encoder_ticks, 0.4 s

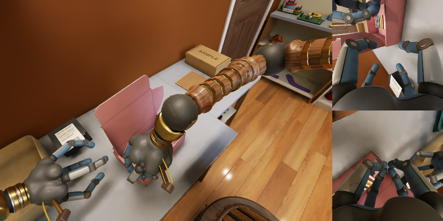R joints 24 56 -95 111 45 -70 69, 567 180 114, 22 45 -87, 91 23 35, 9, tips 0 -14 179, 15 0 179, 0 14 179, -15 0 179. L joints 64 50 -80 78 106 -78 -38, 697 255 114, 5 -85 -53, -73 34 -60, 87, tips 0 54 179, 53 0 179, 0 -53 179, -54 0 179. Torso joints 405. Base. Camera 379 229 623, 44 -46 -77, -73 -68 -1
2325,2689,966,3308,2560,1257,2832,9,0,-14,179,15,0,179,0,14,179,-15,0,179,2778,2617,1132,2933,3258,1159,1611,87,0,54,179,53,0,179,0,-53,179,-54,0,179,405,0,0,2048

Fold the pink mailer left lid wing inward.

2328,2675,956,3286,2549,1274,2817,9,0,-14,179,15,0,179,0,15,179,-15,0,179,2776,2613,1132,2936,3254,1164,1614,87,0,54,179,53,0,179,0,-53,179,-53,0,179,405,0,0,2048
